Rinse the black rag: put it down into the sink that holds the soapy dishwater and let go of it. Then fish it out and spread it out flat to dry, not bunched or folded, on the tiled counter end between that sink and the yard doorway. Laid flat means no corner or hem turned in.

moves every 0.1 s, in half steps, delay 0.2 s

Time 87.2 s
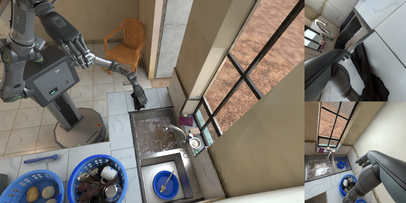C554 R433611383500600500584500446114t518487647i525624648m505625649r485625645l467623622e357622398 L495824489522597510456500590114t518536632i525352632m505352633r485352628l465356605e419792568

L496514500
L496514500
L498516502i501501500
Li502501500
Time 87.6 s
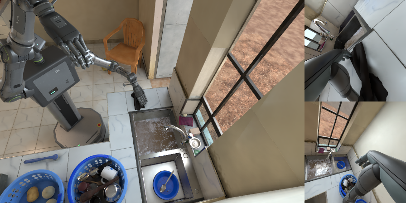C554 R433611383500600500584500446114t518487647i525624648m505625649r485625645l467623622e357622398 L495825489522597510456500590114t517537631i524352632m505352633r485352628l465356605e418793567

Lt503499501
Li503501501
hold
Lt503498502i504502502
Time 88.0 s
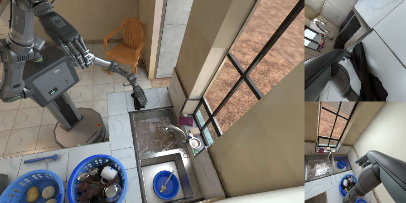C554 R433611383500600500584500446114t518487647i525624648m505625649r485625645l467623622e357622398 L495826489522597511456500590114t516538631i523352631m505352633r485352628l465356605e418794566

Lt504498502
L500514504
L508514506502500496500
L522514508504502492500t504497503i504502502
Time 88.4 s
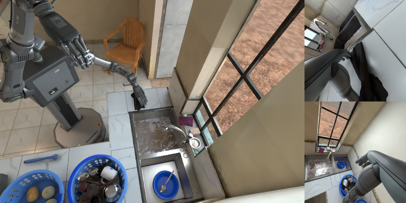C554 R433611383500600500584500446114t518487647i525624648m505625649r485625645l467623622e357622398 L495826489522597510456500590114t517538631i524352631m505352633r485352628l465356605e418794566

L544512512506502492500t503496503
L564512518
L578512520t498493505i500505503
L582510522502502498500t498493505i498506504
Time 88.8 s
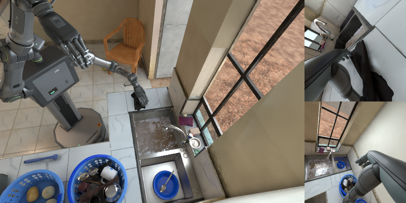C554 R432611383500600500584500446114t518487647i525624648m505625649r485625645l467623622e357622398 L499826490526596512457501590114t522540630i528350630m505352633r485352628l465356605e418794566

L582510522t497492505i497507504
L582510522502502498500t497492506
L582508522502502500500t497491506i497507505
L582508522i497507505
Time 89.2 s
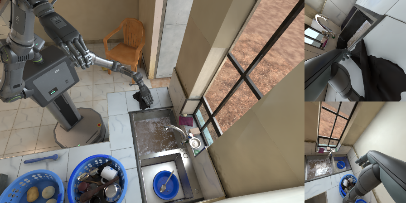C554 R433611383500600500584500446114t518487647i525624648m505625649r485625645l467623622e357623398 L512826492526596511458501591114t520539630i527351631m505352633r485352628l465356605e425790563

L582510522502502498500t498492505i498507504
L582510522i498507503
L582510522502502498500
L582510522
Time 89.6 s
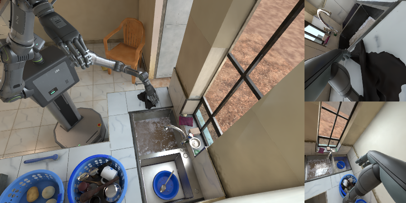C554 R433611383500600500584500446114t518487647i525624648m505625649r485625645l467623622e357622398 L525825495526596511460501592114t518536632i525353633m505352633r485352628l465356605e433786559

L580510520502502500500t499494504
L578510520i500503502
L570510518
L558510516
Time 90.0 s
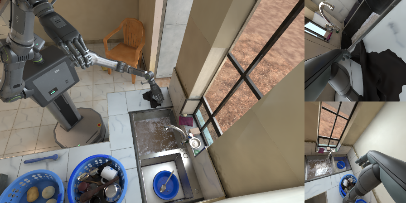C554 R433611383500600500584500446114t518487647i525624648m505625649r485625645l467623622e357622399 L539825498526596511461500592114t517536633i524355633m505352633r485352628l465356605e441781553

L536510512502500498500t500495503i500503502
Lt500496503i500503502
L506510504
Lt499496503i500502502
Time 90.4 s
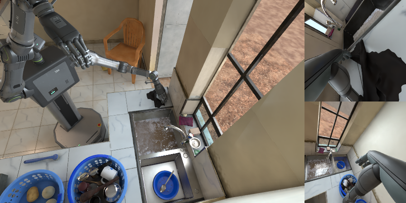C554 R433611383500600500584500446114t518487647i525624648m505625649r485625645l467623622e357622399 L548825500527596511462500592114t518535633i525354633m505352633r485352628l465356605e447776547

L500510502500500500500t499496502
Lt499497502
Li500502501
Lt500497502
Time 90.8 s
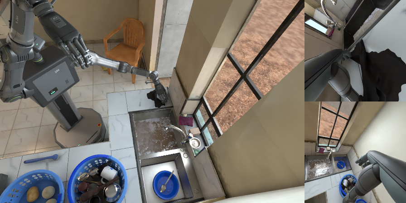C554 R433611383500600500584500446114t518487647i525624648m505625649r485625645l467623622e357622399 L548825500527596511462500593114t518535633i525353633m505352633r485352628l465356605e448776546

hold
Lt500497502
hold
Lt500498502i501502501
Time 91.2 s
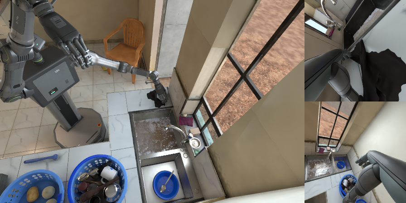C554 R433611383500600500584500446114t518487647i525624648m505625649r485625645l467623622e357622399 L548825500527596511462500593114t518536632i525353633m505352633r485352628l465356605e448776546

L498498500498500500500t500498501
L496500502494502498500i501501500
L494498502488504496500
L492490504480508492500
